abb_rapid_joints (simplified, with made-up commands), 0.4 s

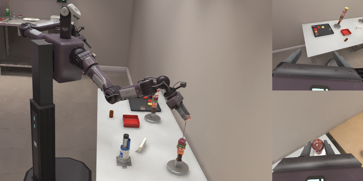R joints 18 57 75 63 -50 -75 -152, 280 -899 328, 35 -60 -72, -86 -51 0, 43. L joints 72 115 -54 130 -50 38 -99, 397 308 374, 47 -57 -67, -78 -63 0, 110. Torso joints 755. Base. Camera -775 -1714 950, 61 70 -37, 78 -62 10
T_ROB_R: MoveAbsJ [18.2,56.7,75.1,63.1,-49.6,-75.2,-151.7], v10, fine, tool0;
T_ROB_R: g_MoveTo 42.6;
T_ROB_L: MoveAbsJ [72.4,114.8,-53.5,130.0,-50.5,38.1,-99.5], v10, fine, tool0;
T_ROB_L: g_MoveTo 110.0;
Set_torso [755.3];
Set_base [0.0,0.0,0.0];

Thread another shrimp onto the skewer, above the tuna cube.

T_ROB_R: MoveAbsJ [14.8,56.2,75.6,63.0,-50.7,-72.5,-149.2], v40, fine, tool0;
T_ROB_R: g_MoveTo 41.2;
T_ROB_L: MoveAbsJ [72.4,114.8,-53.6,130.0,-50.5,38.0,-99.5], v10, fine, tool0;
